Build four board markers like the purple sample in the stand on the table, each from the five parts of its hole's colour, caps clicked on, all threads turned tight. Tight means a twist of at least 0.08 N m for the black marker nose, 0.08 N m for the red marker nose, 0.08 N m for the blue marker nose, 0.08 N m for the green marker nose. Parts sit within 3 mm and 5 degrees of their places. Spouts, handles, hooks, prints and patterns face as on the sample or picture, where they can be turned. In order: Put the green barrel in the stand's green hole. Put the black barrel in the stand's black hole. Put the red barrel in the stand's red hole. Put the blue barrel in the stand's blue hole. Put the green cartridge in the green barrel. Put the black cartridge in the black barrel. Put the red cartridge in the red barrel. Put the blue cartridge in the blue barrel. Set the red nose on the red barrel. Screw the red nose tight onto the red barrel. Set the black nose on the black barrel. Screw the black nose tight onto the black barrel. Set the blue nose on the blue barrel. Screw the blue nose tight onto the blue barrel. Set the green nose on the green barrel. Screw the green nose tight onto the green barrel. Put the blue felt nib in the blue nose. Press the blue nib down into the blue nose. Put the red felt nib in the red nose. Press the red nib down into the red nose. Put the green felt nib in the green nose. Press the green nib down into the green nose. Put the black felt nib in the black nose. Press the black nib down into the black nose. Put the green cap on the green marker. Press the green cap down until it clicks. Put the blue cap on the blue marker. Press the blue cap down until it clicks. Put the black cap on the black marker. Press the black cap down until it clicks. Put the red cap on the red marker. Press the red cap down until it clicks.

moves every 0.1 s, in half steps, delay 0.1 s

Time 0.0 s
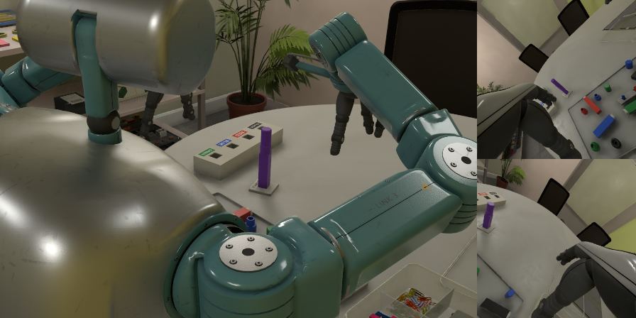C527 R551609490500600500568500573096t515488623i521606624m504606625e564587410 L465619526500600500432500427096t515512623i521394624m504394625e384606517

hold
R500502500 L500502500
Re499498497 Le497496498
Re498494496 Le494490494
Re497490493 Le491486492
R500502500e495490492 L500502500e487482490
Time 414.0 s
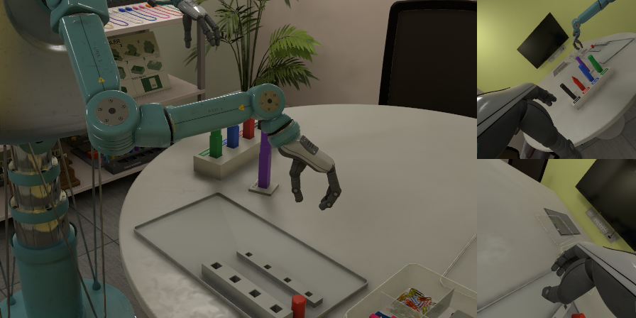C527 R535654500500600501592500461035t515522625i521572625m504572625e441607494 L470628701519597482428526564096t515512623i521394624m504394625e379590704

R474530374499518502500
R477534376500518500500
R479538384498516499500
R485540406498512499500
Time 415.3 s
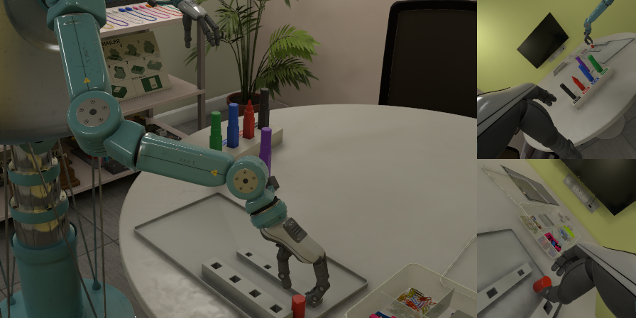C527 R528669463500600500584500446035t515522625i521572625m504572625e439606492 L470628701519597482428526564096t515512623i521394624m504394625e379590704

R499520502
R499526502
R502526501
R500524500
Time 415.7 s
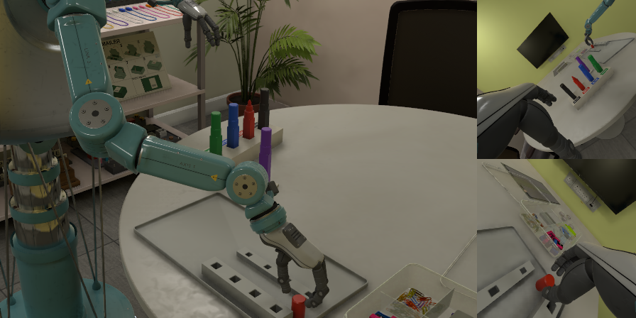C527 R528673463500600500584500446035t515522625i521572625m504572625e440608494 L470628701519597482428526564096t515512623i521394624m504394625e379590704

R500520500
R500512500
R500504500
hold
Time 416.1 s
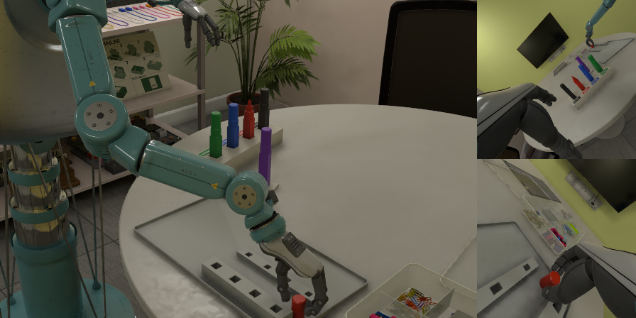C527 R528677463500600500584500446035t515522625i521572625m504572625e441608495 L470628701519597482428526564096t515512623i521394624m504394625e379590704

hold
Rt500507500i500495500m500495500
hold
Rt500506500i500495500m500495500
Rt500506500i500495500m500494500
Rt500505500i500495500m500495500
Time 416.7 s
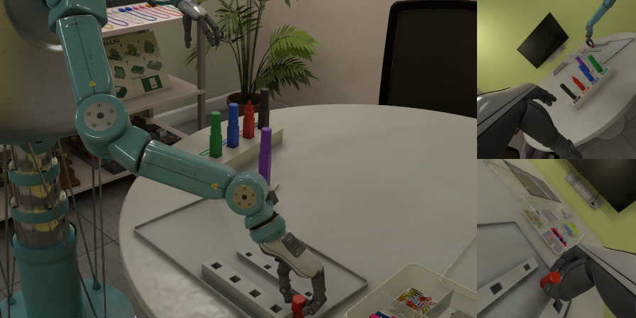C527 R528677463500600500584500446023t516529625i521567625m504566626e441608495 L470628701519597482428526564096t515512623i521394624m504394625e379590704

Rt500501499i499500500m500494500
Rt500506498i500498499m500499499
Rt500510497i500495498m500499498
Rt500512497i500493498m500498498
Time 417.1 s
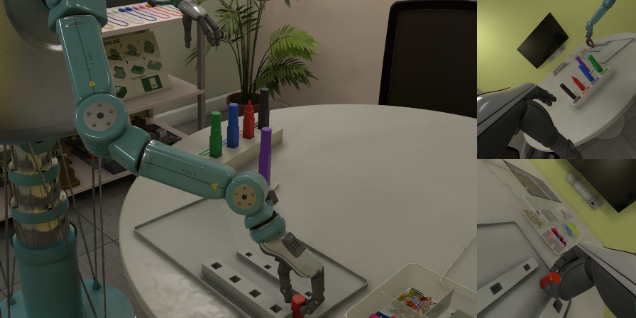C527 R528677463500600500584500446020t515530625i521565625m504564626e441608495 L470628701519597482428526564096t515512623i521394624m504394625e379590704

Rt501509498i499495499
R500490500
R500474500
R500450504
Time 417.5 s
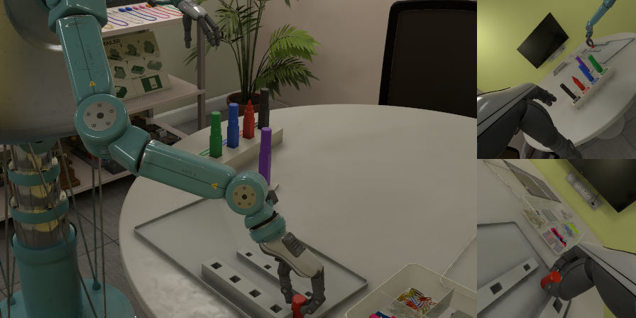C527 R528676463500600500584500446019t515531625i521565625m504564625e440608494 L470628701519597482428526564096t515512623i521394624m504394625e379590704

R500424512500498500500
R496408533500494500500
R492404563502488501500e467476473
R488412589502486501500t501510497i500493498
